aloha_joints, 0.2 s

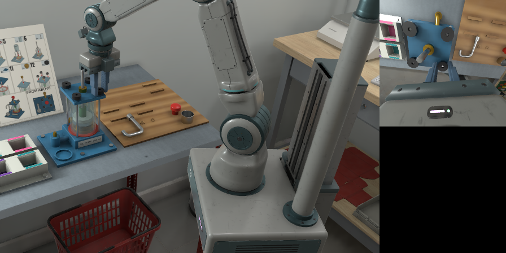R joints 29 19 -8 108 4 53 11, 435 -266 1048, 0 0 -100, -76 -65 0, 25. Torso joints 555. Base. Camera 406 967 1750, -17 -82 -55, -99 13 12
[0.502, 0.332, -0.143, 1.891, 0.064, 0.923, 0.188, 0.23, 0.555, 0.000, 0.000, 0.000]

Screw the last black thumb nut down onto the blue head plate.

[0.418, 0.336, -0.248, 1.891, 0.108, 0.926, 0.679, 0.18, 0.555, 0.000, 0.000, 0.000]
